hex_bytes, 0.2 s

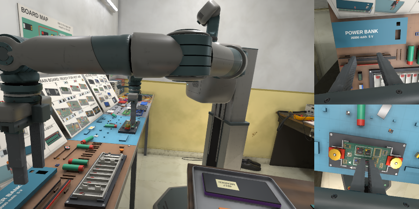R -115 314 943, 0 100 0, 4 0 100, 8. L -277 256 360, 0 100 0, -4 0 100, 50. Base. Camera 352, 2 21 98, 100 -7 0

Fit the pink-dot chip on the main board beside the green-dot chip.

7FF7FF80D7E380B800FFF8008008008008008009B1800800800
